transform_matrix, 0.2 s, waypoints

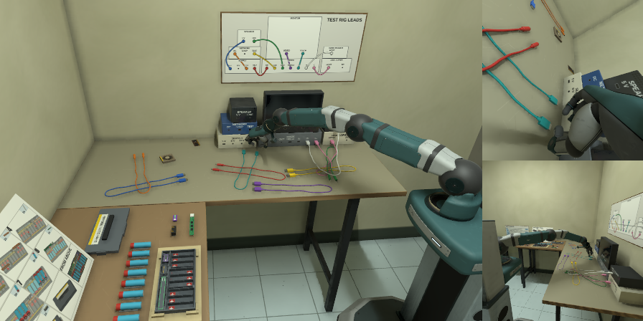R 556 -654 864, -14 -33 -93, 88 -47 3, 14, tips 17 26 106, 17 67 108, 7 43 74. Base. Camera 805 761 1633, -10 -85 -51, -99 11 2
matrix: 0.447 0.883 -0.142 0.556 0.820 -0.468 -0.329 -0.654 -0.357 0.031 -0.933 0.864; gripper: 0.014; thumb: 0.017 0.026 0.106; index: 0.017 0.067 0.108; middle: 0.007 0.043 0.074
base: 0.000 0.000 0.000

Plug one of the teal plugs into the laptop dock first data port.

matrix: 0.447 0.883 -0.142 0.556 0.820 -0.468 -0.329 -0.652 -0.357 0.031 -0.933 0.837; gripper: 0.013; thumb: 0.017 0.027 0.105; index: 0.018 0.063 0.106; middle: 0.007 0.043 0.072
